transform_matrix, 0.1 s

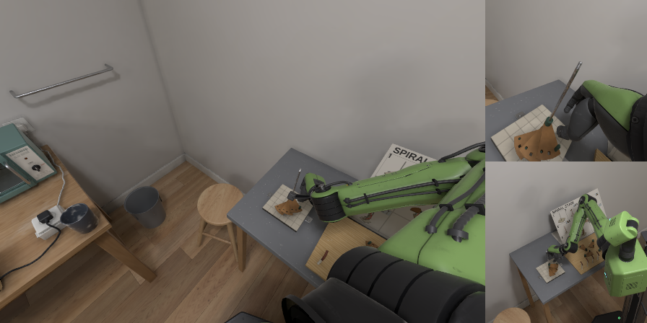R 373 -411 112, 26 -2 -97, 64 -74 19, 18, tips 15 24 124, 15 70 125, 6 44 74, -10 40 66. Base. Head -29 46. Camera 121 -39 683, 61 -33 -72, -48 -88 0
matrix: 0.720 0.643 0.261 0.373 0.671 -0.741 -0.023 -0.411 0.178 0.191 -0.965 0.112; gripper: 0.018; thumb: 0.015 0.024 0.124; index: 0.015 0.070 0.125; middle: 0.006 0.044 0.074; ring: -0.010 0.040 0.066
base: 0.000 0.000 0.000
head: -0.499 0.801

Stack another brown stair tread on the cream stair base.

matrix: 0.720 0.643 0.261 0.373 0.671 -0.741 -0.024 -0.412 0.178 0.193 -0.965 0.115; gripper: 0.017; ring: -0.010 0.040 0.065
